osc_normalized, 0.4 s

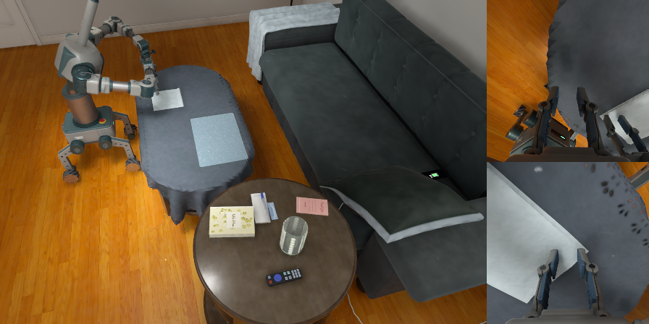R 491 77 22, 0 1 -100, -72 70 0, 33. L 475 264 73, 0 -1 -100, 71 -70 1, 32. Base. Camera 591 -1987 1521, 18 63 -75, 97 -26 1

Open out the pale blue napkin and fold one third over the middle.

[-0.005, 0.000, -0.042, 0.005, 0.015, 0.000, 0.39, 0.000, 0.000, 0.000, 0.000, 0.000, 0.000, 0.34, 0.000, 0.000, 0.000]
